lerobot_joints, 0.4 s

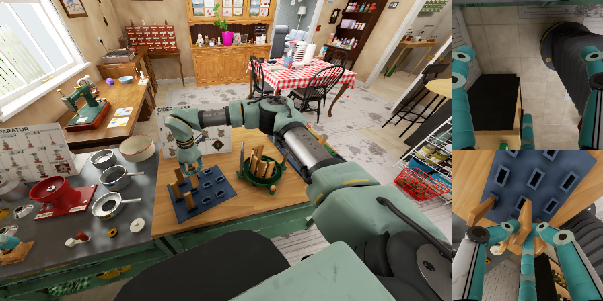R joints 90 18 -97 89 -121 100 33, 522 -45 179, 1 0 -100, -99 -13 -1, 7, tips 0 -20 147, 7 3 146, -6 3 146. L joints 102 80 -69 131 -126 148 -73, 293 380 363, 0 0 -100, 36 -93 0, 142, tips 0 82 147, 71 -41 147, -71 -41 147. Torso joints 429. Base. Head -22 43. Camera 103 -27 669, 68 -27 -69, -37 -93 0
{"right_j1.pos": 90.2, "right_j2.pos": 17.6, "right_j3.pos": -97.0, "right_j4.pos": 88.7, "right_j5.pos": -120.9, "right_j6.pos": 99.6, "right_j7.pos": 33.2, "right_grip.pos": 5, "right_thumb_x.pos": 0.0, "right_thumb_y.pos": -19.9, "right_thumb_z.pos": 146.9, "right_index_x.pos": 6.7, "right_index_y.pos": 3.4, "right_index_z.pos": 146.5, "right_middle_x.pos": -5.8, "right_middle_y.pos": 3.3, "right_middle_z.pos": 146.2, "left_j1.pos": 102.2, "left_j2.pos": 80.1, "left_j3.pos": -69.2, "left_j4.pos": 131.1, "left_j5.pos": -125.8, "left_j6.pos": 148.0, "left_j7.pos": -73.0, "left_grip.pos": 100, "left_thumb_x.pos": 0.0, "left_thumb_y.pos": 82.0, "left_thumb_z.pos": 146.6, "left_index_x.pos": 71.1, "left_index_y.pos": -41.0, "left_index_z.pos": 146.5, "left_middle_x.pos": -71.1, "left_middle_y.pos": -41.0, "left_middle_z.pos": 146.5, "t1.pos": 428.8, "forward.pos": 0.0, "left.pos": 0.0, "turn_left.pos": 0.0, "pan.pos": -21.6, "tilt.pos": 43.2}

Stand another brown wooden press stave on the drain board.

{"right_j1.pos": 99.1, "right_j2.pos": 32.5, "right_j3.pos": -97.7, "right_j4.pos": 99.4, "right_j5.pos": -115.6, "right_j6.pos": 104.0, "right_j7.pos": 20.7, "right_grip.pos": 0, "right_thumb_x.pos": 0.0, "right_thumb_y.pos": -9.3, "right_thumb_z.pos": 142.3, "right_index_x.pos": -0.7, "right_index_y.pos": -3.2, "right_index_z.pos": 141.9, "right_middle_x.pos": 1.9, "right_middle_y.pos": -3.1, "right_middle_z.pos": 140.9, "left_j1.pos": 102.2, "left_j2.pos": 80.1, "left_j3.pos": -69.2, "left_j4.pos": 131.1, "left_j5.pos": -125.9, "left_j6.pos": 148.0, "left_j7.pos": -73.1, "left_grip.pos": 100, "left_thumb_x.pos": 0.0, "left_thumb_y.pos": 82.0, "left_thumb_z.pos": 146.6, "left_index_x.pos": 71.1, "left_index_y.pos": -41.0, "left_index_z.pos": 146.5, "left_middle_x.pos": -71.1, "left_middle_y.pos": -41.1, "left_middle_z.pos": 146.5, "t1.pos": 428.8, "forward.pos": 0.0, "left.pos": 0.0, "turn_left.pos": 0.0, "pan.pos": -21.6, "tilt.pos": 43.2}
